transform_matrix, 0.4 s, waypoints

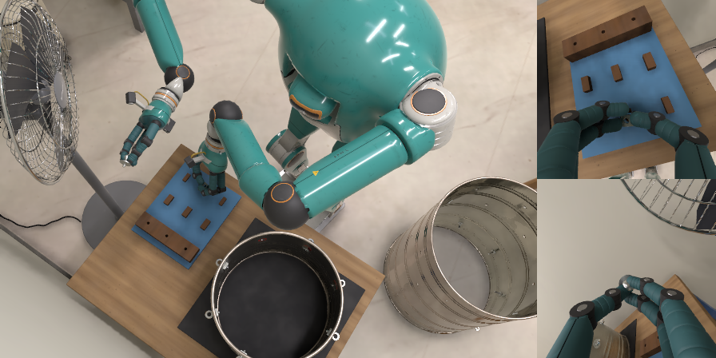R 533 -165 200, 91 41 5, 29 -54 -79, 0, tips 0 -4 145, 12 8 147, -12 3 145. L 432 -61 27, 49 13 -86, -10 -97 -20, 4, tips 0 13 129, 12 -5 130, -12 -12 132. Base. Camera 644 344 1253, -27 -24 -93, -74 68 4
right matrix: 0.296 0.292 0.909 0.533 -0.733 -0.541 0.412 -0.165 0.612 -0.789 0.054 0.200; gripper: 0.000; thumb: 0.000 -0.004 0.145; index: 0.012 0.008 0.147; middle: -0.012 0.003 0.145
left matrix: 0.864 -0.101 0.494 0.432 -0.187 -0.974 0.129 -0.061 0.468 -0.204 -0.860 0.027; gripper: 0.004; thumb: 0.000 0.013 0.129; index: 0.012 -0.005 0.130; middle: -0.012 -0.012 0.132
base: 0.000 0.000 0.000

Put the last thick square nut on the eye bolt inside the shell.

right matrix: 0.295 0.293 0.910 0.539 -0.733 -0.542 0.412 -0.213 0.613 -0.788 0.055 0.200; thumb: 0.000 0.000 0.143; index: 0.012 -0.001 0.143; middle: -0.012 0.002 0.145
left matrix: 0.945 -0.104 0.310 0.432 -0.182 -0.955 0.232 -0.061 0.272 -0.276 -0.922 0.021; gripper: 0.000; thumb: 0.000 0.011 0.128; middle: -0.012 -0.008 0.129
